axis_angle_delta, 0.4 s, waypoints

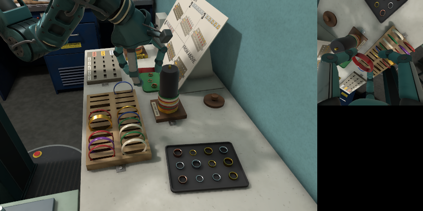R 537 -198 1012, 14 5 -99, -93 -34 -15, 64, tips 0 -44 152, 27 16 150, -39 22 152. Base. Camera 536 -700 1325, 7 76 -64, 100 -8 1

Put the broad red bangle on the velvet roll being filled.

position: 6.1 3.6 -0.8; rotation: 0.99 -0.01 -0.14 23.2; gripper: 4.9; thumb: 0.0 0.9 -0.2; index: 0.0 0.0 0.0; middle: 1.1 -0.6 -0.2
